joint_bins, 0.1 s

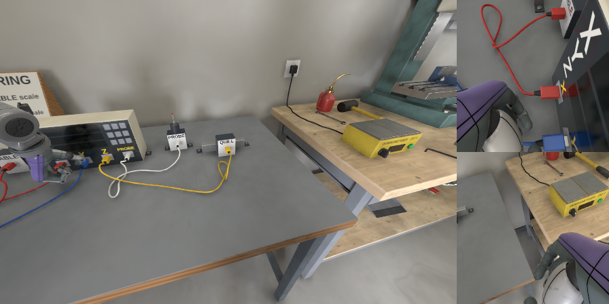R joints 141 77 -72 106 -70 95 -116, 439 -281 252, -25 56 -79, 88 -21 -43, 15, tips 17 26 107, 17 68 108, 6 44 75, -10 40 66. L joints 12 102 9 90 86 -66 149, 502 559 39, 64 -18 -75, 51 -63 59, 13, tips 17 -26 106, 18 -65 107, 6 -43 74, -10 -40 66. Torso joints 304. Base. Camera 204 16 382, 80 15 -58, 19 -98 0

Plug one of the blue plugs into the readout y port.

128 128 128 128 128 128 128 41 128 128 128 128 128 128 128 128 128 128 128 128 123 131 128 128 130 133 131 23 128 126 127 129 131 127 128 128 128 128 128 128 128 128 128 128
